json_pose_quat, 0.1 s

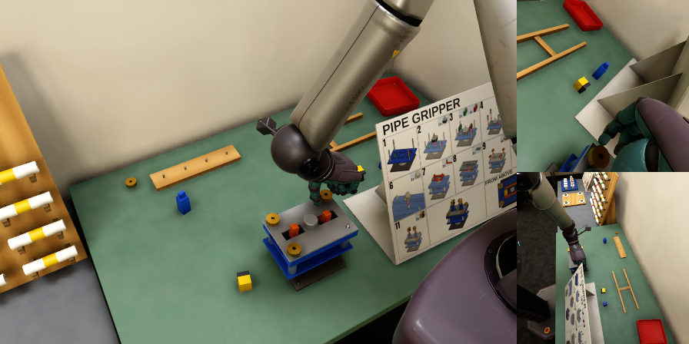R 428 -33 126, 0 0 -100, 2 -100 0, 17, tips 15 24 125, 15 69 125, 6 43 74, -10 40 66, -21 39 60. Camera 64 433 807, 53 -43 -73, -63 -78 0
{"arm": {"position": [0.428, -0.033, 0.126], "rotation": [0.001, 1.000, 0.012, 0.001], "gripper": 0.017, "thumb": [0.015, 0.024, 0.125], "index": [0.015, 0.069, 0.125], "middle": [0.006, 0.043, 0.074], "ring": [-0.010, 0.040, 0.066], "little": [-0.021, 0.039, 0.060]}}

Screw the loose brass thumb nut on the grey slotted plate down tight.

{"arm": {"position": [0.427, -0.032, 0.127], "rotation": [0.001, 0.943, 0.333, 0.001], "gripper": 0.016, "index": [0.015, 0.068, 0.125], "little": [-0.021, 0.039, 0.059]}}
